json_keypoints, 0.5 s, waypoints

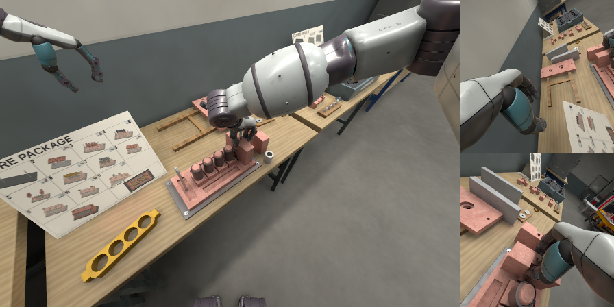R 670 -48 134, 0 2 -100, 64 -77 -1, 26, tips 22 34 153, 30 81 154, 6 80 155. L 699 465 381, 0 0 -100, -87 49 0, 53, tips 21 -21 153, 30 -95 155, 6 -95 155. Base. Head 0 51. Camera 209 0 617, 63 0 -78, 0 -100 0
{"right": {"points": [669.8, -49.7, 253.9, 655.6, -30.0, 134.2, 684.9, -65.5, 133.7], "thumb": [21.8, 34.0, 153.0], "index": [29.8, 80.5, 154.2], "middle": [5.8, 80.2, 154.7]}, "left": {"points": [698.6, 465.6, 500.9, 666.9, 483.0, 380.8, 730.7, 447.3, 381.0], "thumb": [21.2, -21.4, 153.2], "index": [29.9, -94.9, 155.0], "middle": [6.1, -94.7, 154.7]}, "base": [0.0, 0.0, 0.000], "head": [0.000, 0.891]}

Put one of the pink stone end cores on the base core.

{"right": {"points": [668.3, -50.5, 250.1, 658.5, -36.2, 130.3, 678.3, -60.0, 129.8], "thumb": [24.2, 61.5, 143.6], "index": [29.7, 64.6, 148.7], "middle": [6.4, 68.5, 150.3]}, "left": {"points": [697.8, 465.7, 498.6, 665.8, 483.1, 378.5, 729.6, 447.5, 378.6], "thumb": [21.2, -21.5, 153.2], "middle": [6.1, -94.8, 154.7]}, "base": [0.0, -0.1, 0.000]}
